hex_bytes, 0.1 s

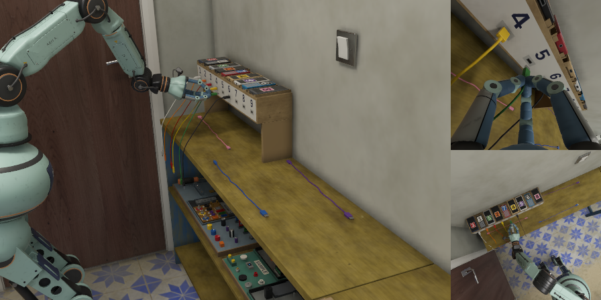R -95 520 1879, 94 31 14, 27 -45 -85, 0, tips 0 -8 146, 5 2 146, -7 5 147. Base. Camera 1460, -2 37 93, 100 5 0

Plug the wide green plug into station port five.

800800800800800800FFF800800800800800800800800800800800800
